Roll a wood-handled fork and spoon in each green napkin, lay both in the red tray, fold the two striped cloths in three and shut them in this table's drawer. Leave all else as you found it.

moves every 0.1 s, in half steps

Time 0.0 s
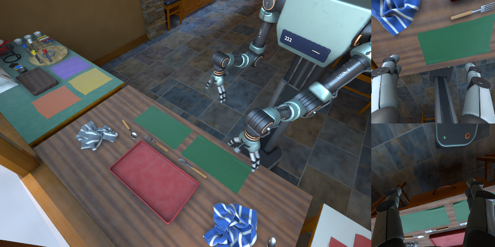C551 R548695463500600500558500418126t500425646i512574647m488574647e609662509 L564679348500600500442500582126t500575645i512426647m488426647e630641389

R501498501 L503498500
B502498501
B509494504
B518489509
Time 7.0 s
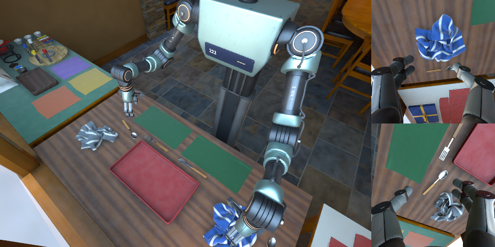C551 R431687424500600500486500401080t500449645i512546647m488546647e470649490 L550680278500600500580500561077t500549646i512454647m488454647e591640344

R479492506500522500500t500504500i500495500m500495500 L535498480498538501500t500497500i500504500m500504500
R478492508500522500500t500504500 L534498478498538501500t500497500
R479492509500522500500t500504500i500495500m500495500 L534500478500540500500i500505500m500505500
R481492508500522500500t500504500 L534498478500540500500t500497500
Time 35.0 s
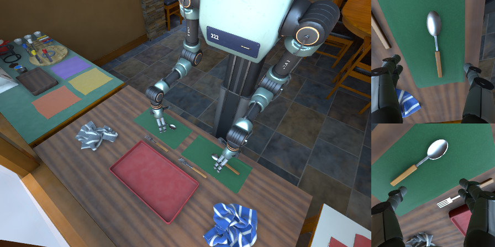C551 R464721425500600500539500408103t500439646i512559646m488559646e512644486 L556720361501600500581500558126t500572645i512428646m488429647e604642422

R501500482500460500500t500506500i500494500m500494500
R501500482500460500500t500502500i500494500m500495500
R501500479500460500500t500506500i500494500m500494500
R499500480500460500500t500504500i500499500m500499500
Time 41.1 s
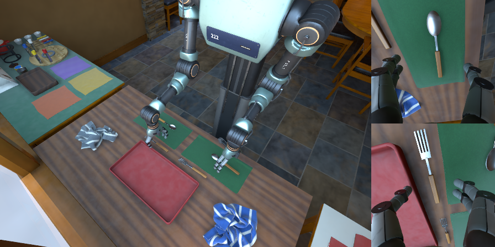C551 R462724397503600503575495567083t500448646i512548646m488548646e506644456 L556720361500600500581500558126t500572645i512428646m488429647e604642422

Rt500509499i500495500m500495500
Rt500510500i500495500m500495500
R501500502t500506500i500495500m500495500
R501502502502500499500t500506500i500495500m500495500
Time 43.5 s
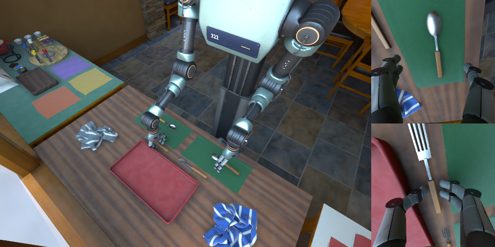C551 R462733397505600505574493567023t500481644i512522646m488521646e502643453 L556720361500600500581500558126t500572645i512428646m488429647e604642422

R501500502t500492503
Rt500492502m500501500
Rt500501502i500495500m500495500
Rt500502501
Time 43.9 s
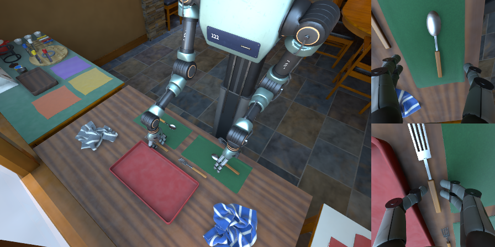C551 R462733397505600505574493567025t500480644i512522647m488522647e502643453 L557720361500600500581500558126t500572645i512428646m488429647e604642422

Ri500495500
Rt500504501i500495500m500495500
Ri500495500m500495500
Rt500504501i500495500m500495500
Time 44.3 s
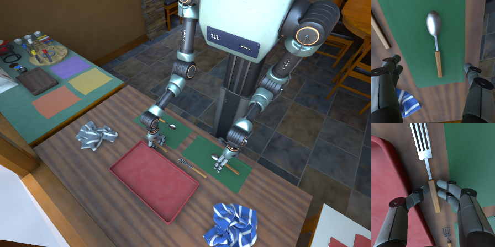C551 R461733396505600504574494567014t500484646i512515647m488515647e502643453 L556720361500600500581500558126t500572645i512428646m488429647e604642422

Rt500505500i500495500m500495500
Rt500500499i500495500m500500499
Rt500500499i500495500m500500499
Rt500504499i500499499m500497499
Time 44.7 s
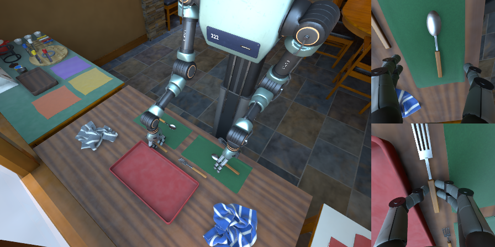C551 R462733396505600504574494567012t500484645i512511647m488515646e502643453 L556720361500600500581500558126t500572645i512428646m488429647e604642422

Rt500508498i500498498m500494498
Ri500497498m500494499
hold
hold
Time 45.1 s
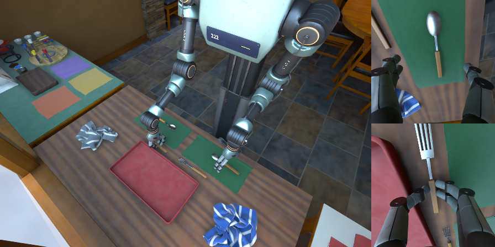C551 R462733396505600504574494567010t500486646i512512647m488514647e502643453 L556720361500600500581500558126t500572645i512428646m488429647e604642422

R505490506i500495498
R505478506
R503468500
R503468500
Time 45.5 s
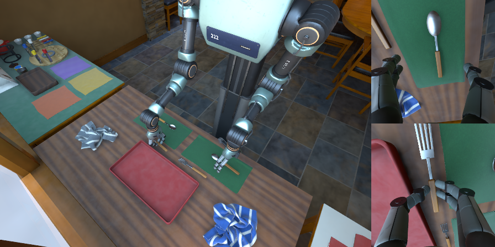C551 R462730397505600505574493567010t500486646i512512646m488514647e503643454 L556720361500600500581500558126t500572645i512428646m488429647e604642422

R501472502
R503478503500502500500
R501486504500516500500
R502488506500530500500
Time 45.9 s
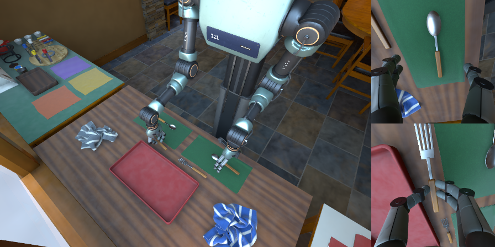C551 R462725397506600504579493561010t500486646i512512646m488514647e505644456 L556720361500600500581500558126t500572645i512428646m488429647e604642422

R500490510500536500500
R501490514500538500500
R501492520500538500500i500496499m500494498
R500492523500538500500
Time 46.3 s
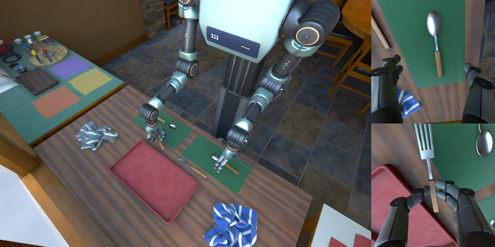C551 R462723400507600503592493538010t500486646i512512647m488514647e505644459 L556720361500600500581500558126t500572645i512428646m488429647e604642422

R500492523500536500500
R501492527500538500500
R499492531500538500500
R501494533500538500500
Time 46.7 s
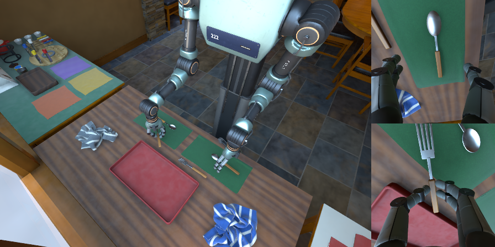C551 R462722405507600501599493515010t500486646i512512647m488514647e506645465 L556720361500600500581500558126t500572645i512428646m488429647e604642422

R499494531500538500500
R501494533500538500500
R499494534500538500500
R500496536500538500500
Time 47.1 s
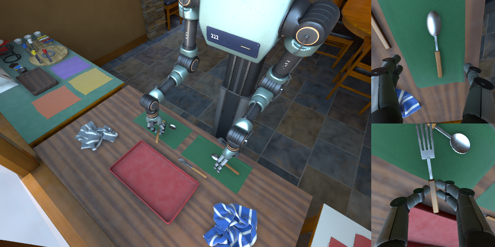C551 R462721412507600499599493484010t500486646i512512647m488514647e507646472 L556720361500600500581500558126t500572645i512428646m488429647e604642422

R500496536500538500500
R502494534500538500500
R501496533500538500500
R502496532500536500500
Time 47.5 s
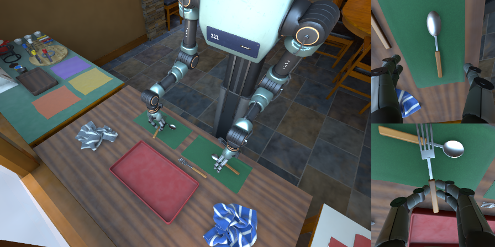C551 R462721419507600497591493458010t500486646i512512647m488514647e507645480 L556720361500600500581500558126t500572645i512428646m488429647e604642422

R504496530500536500500
R504498527500538500500
R503498526500538500500t500505498i500495498m500493497
R503498523500538500500
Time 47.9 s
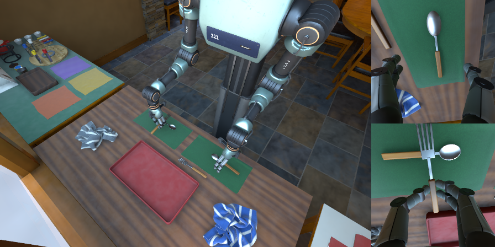C551 R462720424506600495576493436010t500486646i512512647m488513647e507644487 L556720361500600500581500558126t500572645i512428646m488429647e604642422

R505498522500538500500
R503498520500540500500
R502498519500540500500
R504500517500540500500
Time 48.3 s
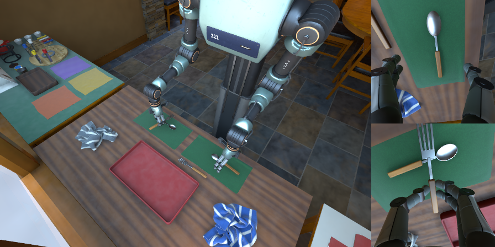C551 R462721428504600494555493417010t500485646i512512647m488513646e508643492 L556720361500600500581500558126t500572645i512428646m488429647e604642422

R504500517500540500500
R505500519501540502500
R505500519501540502500
R504502517500540500500
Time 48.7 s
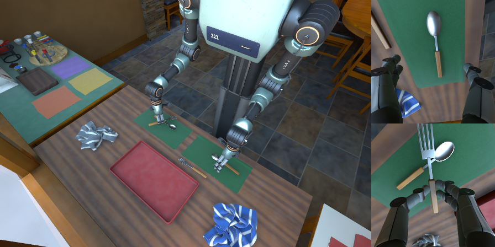C551 R463721432502600494532493406010t500485646i512512647m488513646e509642496 L556720361501600500581500558126t500572645i512428646m488429647e604642422

R504502517500540500500
R504502515500540500500
R505502516500540500500
R505502516500540500500
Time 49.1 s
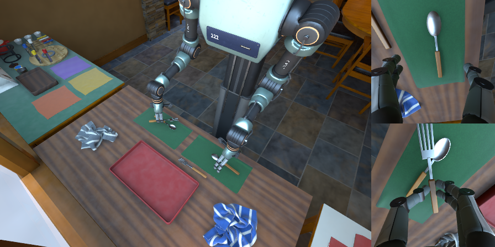C551 R464722435500600493501493400010t500485646i512512647m488513646e510641499 L556720361501600500581500558126t500572645i512428646m488429647e604642422

R504502515500540500500
R504504515500540500500
R504504515500540500500
R504504515500540500500
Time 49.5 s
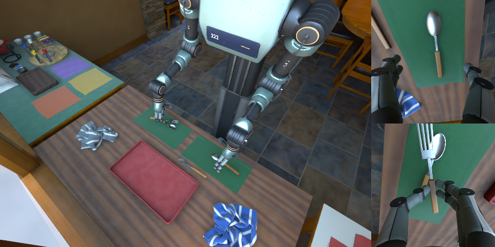C551 R464723438498600494472493404010t500485646i512512647m488513646e511640502 L556720361500600500581500558126t500572645i512428646m488429647e604642422

R504504512500538500500
R504506512500540500500
R507506512500540500500
R507506512501540502500
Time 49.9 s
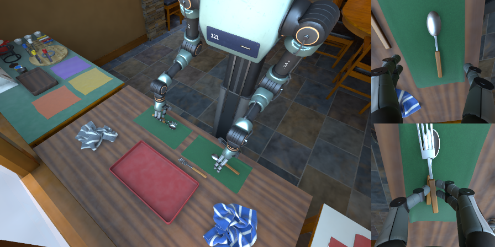C551 R465724441497600494446494416010t500485646i512512647m488513646e513640503 L556720361500600500581500558126t500572645i512428646m488429647e604642422

R506506511501540502500
R505506509500538500500
R505504506500524500500
R503500503
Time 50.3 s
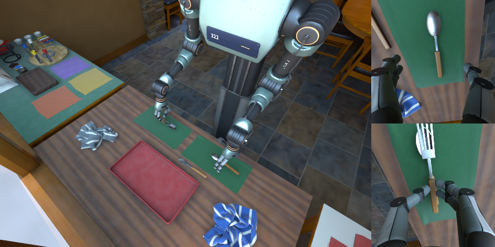C551 R466725442495600496430494429010t500485646i512512647m488513646e514639504 L556720361500600500581500558126t500572645i512428646m488429647e604642422

hold
hold
R499504498498498501500
R499510498498494501500
R499514498500492500500
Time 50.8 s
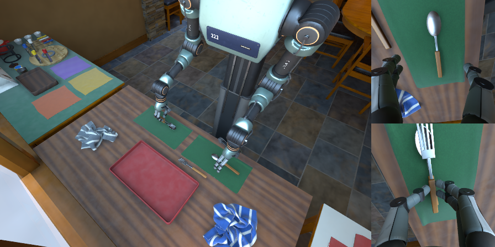C551 R465726442495600495430493429010t500485646i512512647m488513646e514640503 L556720361500600500581500558126t500572645i512428646m488429647e604642422

R499512498500492500500
R499508498
R502506499
R502504499
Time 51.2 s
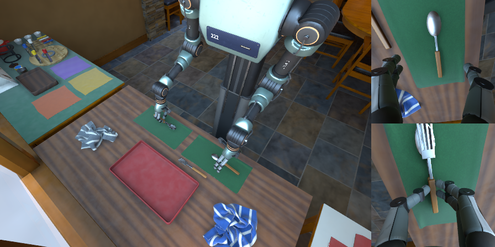C551 R465729442495600495433493426010t500485646i512512647m488513646e514640502 L556720361500600500581500558126t500572645i512428646m488429647e604642422

R501504502
R501502502
R501502502t500504499i500497499m500496498
Rt500501500i500499500m500499500
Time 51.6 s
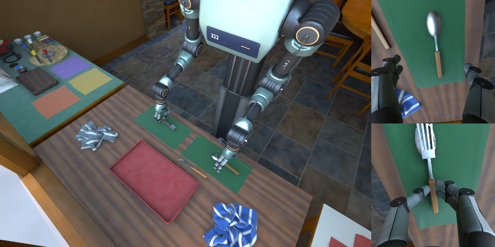C551 R465730442495600495433493426010t500485646i512512647m488513646e514640502 L556720361500600500581500558126t500572645i512428646m488429647e604642422

Rt500499500i500501500m500501500
Rt500498500i500502500m500502500
Rt500497500i500504500m500503500
Rt500496500i500505500m500504500
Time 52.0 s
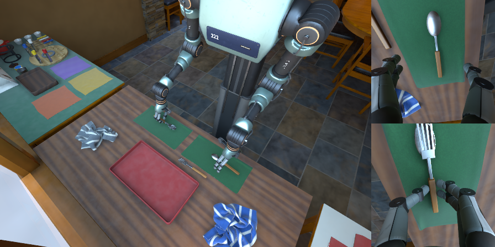C551 R465730442495600495433493426014t500483646i512514647m488515647e514640502 L556720361500600500581500558126t500572645i512428646m488429647e604642422

Rt500495499i500507500m500506500
hold
hold
Rt500499500
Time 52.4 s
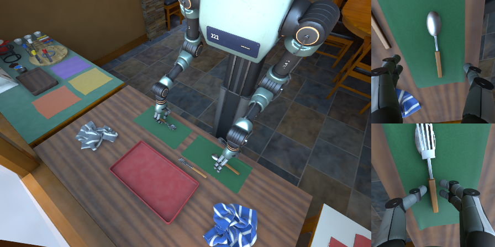C551 R465730442495600495433493426026t500478645i512521647m488521647e514640502 L556720361500600500581500558126t500572645i512428646m488429647e604642422

hold
hold
R500484500t500498500i500502500m500502500
R500470500t500497500i500503500m500503500
R501466502i500503500
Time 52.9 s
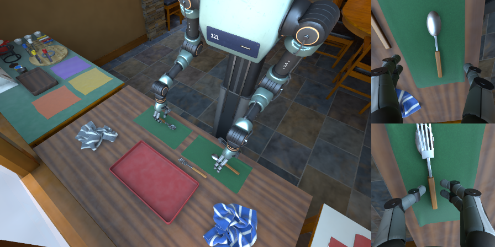C551 R465726442495600495433493426030t500476645i512522647m488523647e514640503 L556720361500600500581500558126t500572645i512428646m488429647e604642422

R501468504t500497500i500503500m500503500
R495470509502498499500
R486472514503496497500t500498500i500502500m500502500
R475476523502496496500m500502500
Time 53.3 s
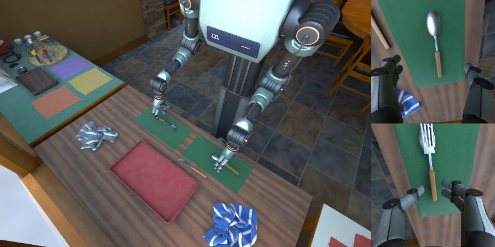C551 R463720444496600496435495425035t500473645i512525647m488525647e511638507 L556720361500600500581500558126t500572645i512428646m488429647e604642422

R464476534502496496500t500498500i500502500m500502500
R454478548503496497500
R445478557505496496500t500498500i500502500m500502500
R440482563505496496500
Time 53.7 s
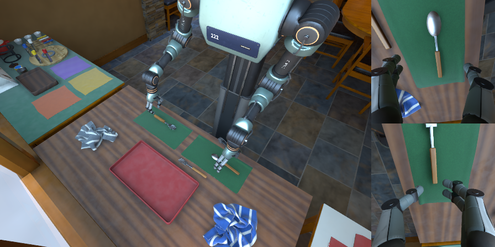C551 R453716454499600498437498423038t500471645i512527647m488527647e498633515 L556720361500600500581500558126t500572645i512428646m488429647e604642422

R438482563503496497500
R457488542502498499500
R484494518
hold
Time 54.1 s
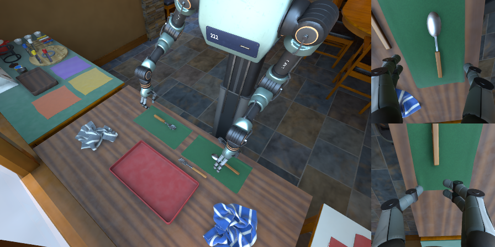C551 R445715461500600499438500422040t500471645i512527647m488528647e487625522 L556720361501600500581500558126t500572645i512428646m488429647e604642422

R504498499
hold
hold
B500497500
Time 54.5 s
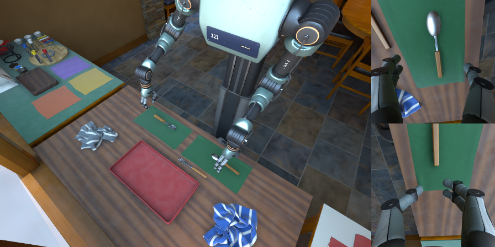C551 R446715461500600499438500422040t500471645i512527647m488528647e487625522 L556720361500600500581500558126t500572645i512428646m488429647e604642422

B498489500
B496477500
B494463501
B493452501
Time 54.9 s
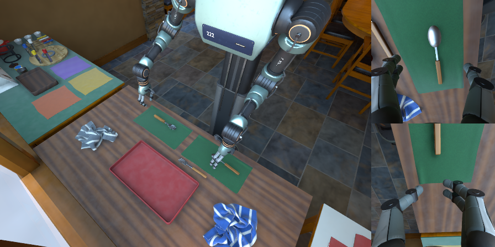C551 R439714468499600500438500422040t500471645i512527647m488528647e481625528 L550720368500600501581500558126t500572645i512428646m488429647e598642428

B492443501
B490437501
B490434501
B489432501
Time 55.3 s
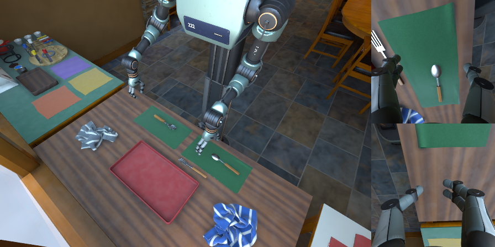C551 R423715485500600499438500422040t500471645i512527647m488528647e464625546 L534720386501600500581500558126t500572645i512428646m488429647e581642447

B490434501
B490437502
B492444501
B493453501
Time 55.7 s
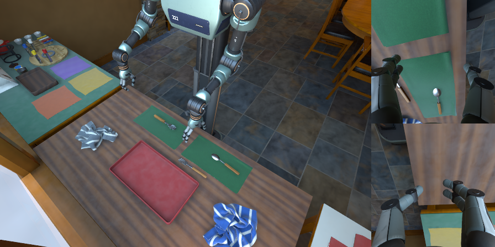C551 R403715507500600499438499421040t500471645i512527647m488528647e446625565 L514719408501600500581500559126t500572645i512428646m488429647e563642466

B494463500
B496475501
B498487500
hold
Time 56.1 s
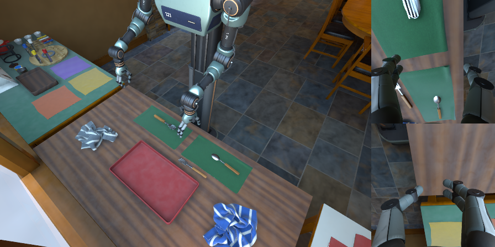C551 R397715513500600499438499421040t500471645i512527647m488528647e438625574 L508719414501600500581500559126t500572645i512428646m488429647e555642475

hold
hold
hold
hold
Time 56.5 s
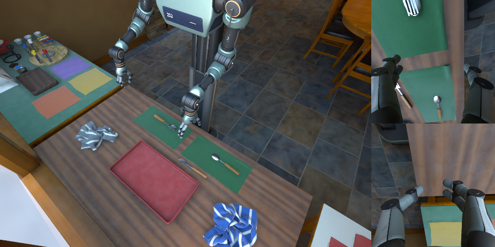C551 R397714512500600500438500421040t500471645i512527647m488528647e438625574 L509720413500600500581500559126t500572645i512428646m488429647e555642475

hold
hold
hold
hold
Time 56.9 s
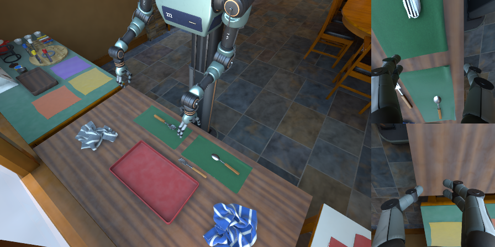C551 R397715513500600499438500421040t500471645i512527647m488528647e438625574 L508720414501600500581500559126t500572645i512428646m488429647e555642475

hold
Lt500501500m500499500
Lt500502500i500499500m500498500
Lt500503500i500498500m500498500
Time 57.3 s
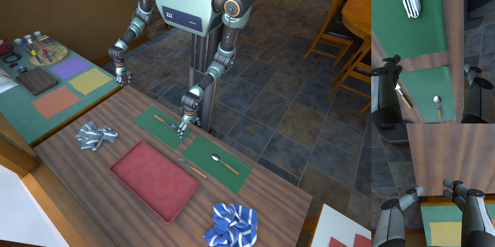C551 R397715513500600499438500421040t500471645i512527647m488528647e438625574 L508720414501600500581500559126t500573645i512428646m488427646e555642475

Li500498500m500498500
hold
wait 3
L503500488500498500500t500498501i500502501m500501501
L505502473498496501500t500495502i500505502m500504502
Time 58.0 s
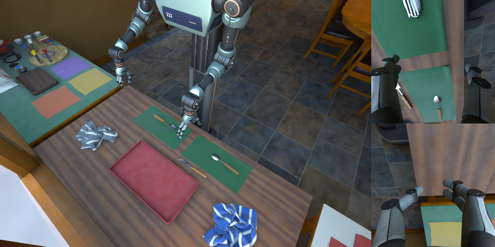C551 R397715513500600499438500421040t500471645i512527647m488528647e438625574 L509720413501600500581500559126t500575645i512426646m488426647e555642474

L507502467498496501500t500496500i500504500m500504500
L507502467500494503500t500496500i500504500m500504500
L505502468t500498499i500503499m500502499
L505502468500496500500t500497499i500503499m500503499
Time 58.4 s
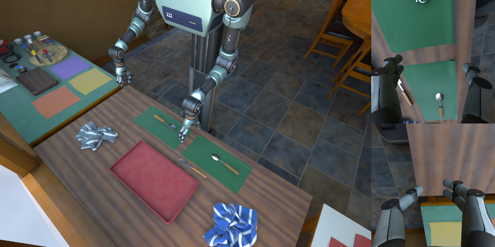C551 R397715513500600499438500421040t500471645i512527647m488528647e438625574 L509720406499600499579501562122t500570646i512432647m488431647e558644467

L505502468500494500500t500497499i500504499m500504499
L505502468498494501500t500497500i500504500m500504500
L506504469498494501500t500496500i500505500m500505500
L507502467498496501500i500506500m500505500
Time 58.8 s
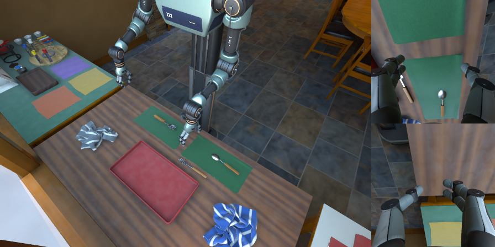C551 R397715513500600499438500421040t500471645i512527647m488528647e438625574 L510721400499600499576501564114t500567645i512436646m488435647e559645461

L505502468498496501500t500497500m500505500
L505502468498496501500t500494500i500505500m500505500
L504502469500494503500t500497500i500504500m500505500
L505502468t500494500i500506500m500505500
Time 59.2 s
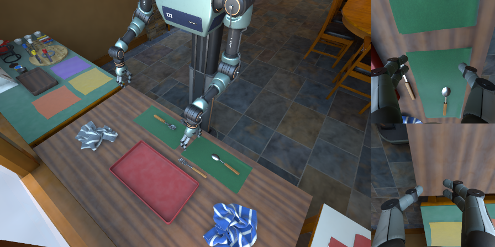C551 R397715513500600499438500421040t500471645i512527647m488528647e438625574 L511722393499600498574502567101t500560646i512443646m488442647e560645454

L505502468498496501500t500498500m500505500
L507502467498494501500t500494500i500506500m500505500
L506502469498494501500t500497500m500505500
L506502469498496501500t500493500i500506500m500505500
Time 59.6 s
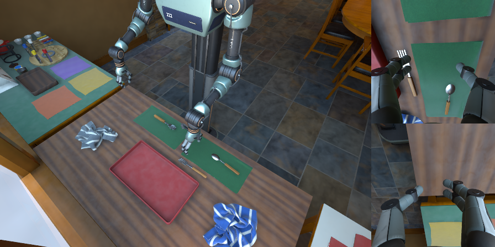C551 R397715513500600499438500421040t500471645i512527647m488528647e438625574 L512722387498600498572503570092t500556646i512448646m488447647e560645448

L506502469498496501500t500497500m500505500
L505502468498494501500t500494500i500505500m500505500
L507502467t500498500m500505500
L506502469500496500500t500493500i500505500m500505500
